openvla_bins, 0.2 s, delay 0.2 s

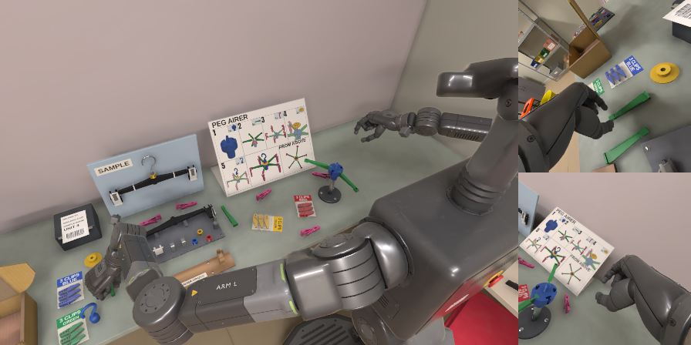R 367 -135 1126, -43 50 75, -62 -77 17, 11, tips 15 29 124, 15 66 125, 6 44 74, -10 40 66, -22 39 60. L -436 336 907, -1 73 69, 86 -35 38, 12, tips 15 -28 124, 15 -66 125, 7 -43 74, -10 -40 66, -21 -39 60. Base. Camera 1709, 1 -73 -68

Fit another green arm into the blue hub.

128 128 128 128 128 128 29 128 128 128 128 128 128 128 128 128 128 128 128 128 128 128 129 133 132 128 128 128 31 128 128 128 128 128 128 128 128 128 128 128 128 128 128 128 128 128 128
